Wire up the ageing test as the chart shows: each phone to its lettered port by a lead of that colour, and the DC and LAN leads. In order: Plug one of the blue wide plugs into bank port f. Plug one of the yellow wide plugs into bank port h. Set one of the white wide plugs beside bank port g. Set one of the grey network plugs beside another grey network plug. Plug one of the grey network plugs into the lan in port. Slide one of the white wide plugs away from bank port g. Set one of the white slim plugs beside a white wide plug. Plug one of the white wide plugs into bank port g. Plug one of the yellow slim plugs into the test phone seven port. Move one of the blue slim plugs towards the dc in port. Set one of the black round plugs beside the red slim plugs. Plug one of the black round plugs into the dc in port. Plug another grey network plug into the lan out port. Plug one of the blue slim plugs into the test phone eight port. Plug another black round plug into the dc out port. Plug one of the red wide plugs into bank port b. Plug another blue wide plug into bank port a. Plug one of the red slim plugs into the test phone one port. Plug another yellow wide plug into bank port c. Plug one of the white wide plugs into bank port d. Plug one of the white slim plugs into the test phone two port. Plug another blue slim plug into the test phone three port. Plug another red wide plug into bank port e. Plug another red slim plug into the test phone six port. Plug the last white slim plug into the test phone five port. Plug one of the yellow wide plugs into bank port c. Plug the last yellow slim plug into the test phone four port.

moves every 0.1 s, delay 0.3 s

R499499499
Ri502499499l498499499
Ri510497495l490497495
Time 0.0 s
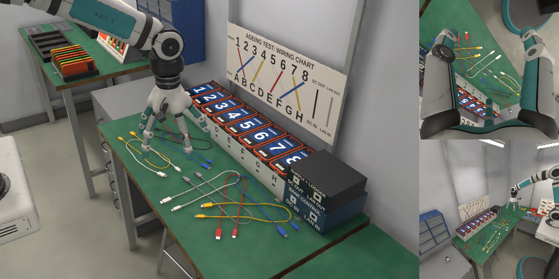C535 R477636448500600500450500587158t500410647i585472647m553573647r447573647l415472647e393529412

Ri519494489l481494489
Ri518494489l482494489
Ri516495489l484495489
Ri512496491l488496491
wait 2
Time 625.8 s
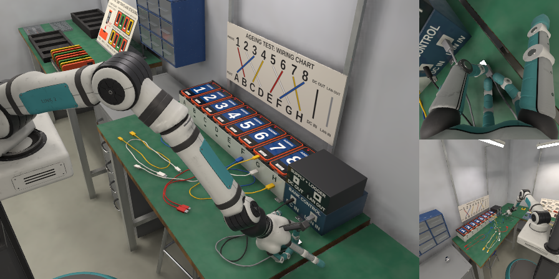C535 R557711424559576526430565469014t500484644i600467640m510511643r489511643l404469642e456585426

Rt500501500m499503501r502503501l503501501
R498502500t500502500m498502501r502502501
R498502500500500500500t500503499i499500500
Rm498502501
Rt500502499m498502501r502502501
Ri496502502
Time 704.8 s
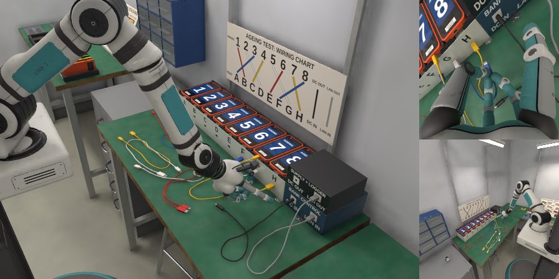C535 R529695465559575531434566465005t500490643i590470645m508508644r493507644l411471645e444558447

R504494505
R502497503500499500500
hold
hold
hold
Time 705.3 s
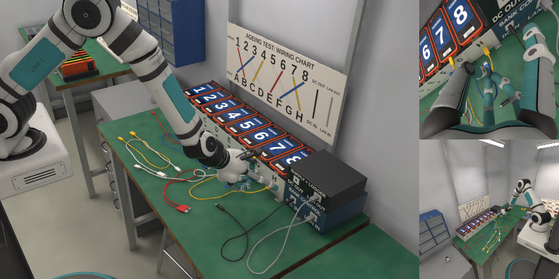C535 R531688469557574535437567461005t500490643i590470645m508508644r493507644l411471645e441555448

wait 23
R502499501501500499500
R505500502501500498500
R508501505502500497500
R511501508503500496500
R514501509503500496500
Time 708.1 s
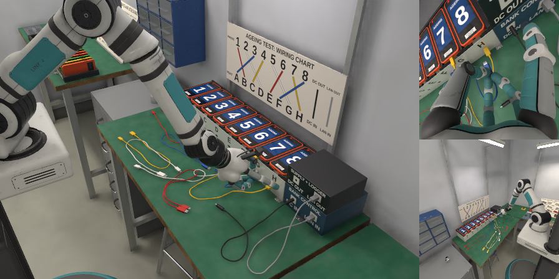C535 R532688470557574535437567461005t500490643i590470645m508508644r493507644l411471645e441555448

R516501509502499496500
R515501509503499495500
R513501508503500495500
R510500506502500497500
R506499504501500498500
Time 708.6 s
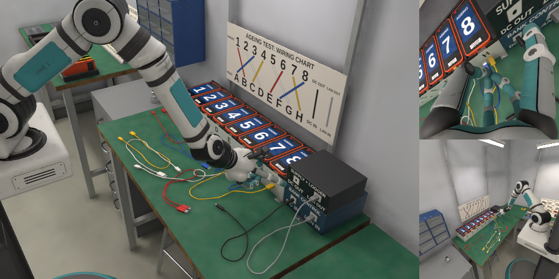C535 R539689474562569539442573463005t500490643i590470645m508508644r493508644l411471645e445559449

R502499502
hold
hold
hold
hold
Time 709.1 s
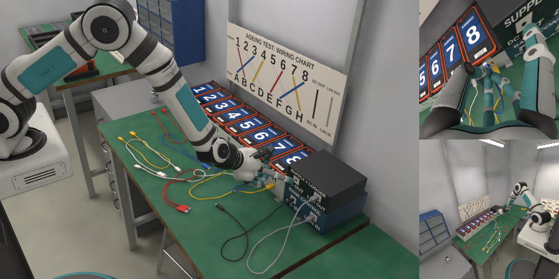C535 R544689477565564541446577465005t500490643i590470645m508508644r493508644l411471645e448563450

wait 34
R501500500
R503500501
R504501502
R503501502
R502501501
R501501501
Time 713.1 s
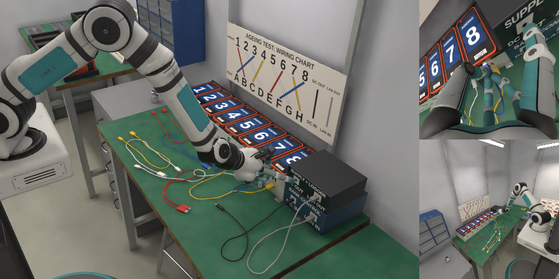C535 R545689477565564541446577466005t500490643i590470645m508508644r493508644l411471645e448563450

R500502501
R500502501
R501501501
R501499501
R501499501
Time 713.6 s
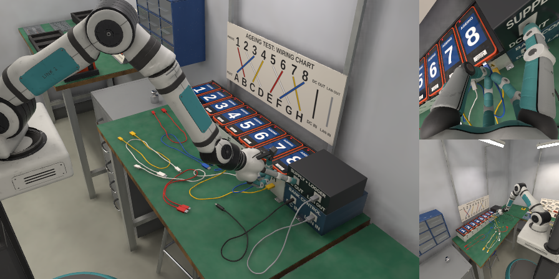C535 R546691478565564541446577465005t500490643i590470645m508508644r493508644l411471645e449565451

hold
hold
hold
hold
hold
hold
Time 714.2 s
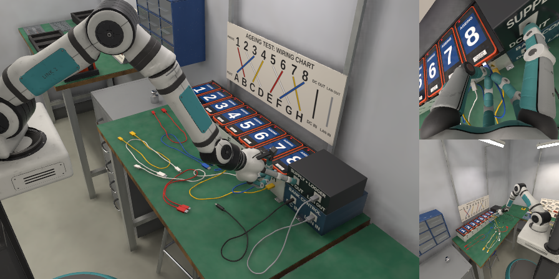C535 R546691478565564540446577466006t500490643i590471645m508509644r493508644l411471645e450565451

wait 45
R500498501501499499500
hold
R500497500502500498500
R500496500502500497500
R500496500502500497500
hold
R501497501502500498500
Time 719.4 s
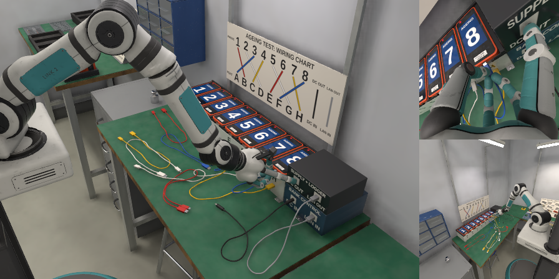C535 R546691478566563541447578466006t500490643i590471645m508509644r493509644l411471645e450566451

R501496501
R501496500501500498500
hold
R501498501
hold
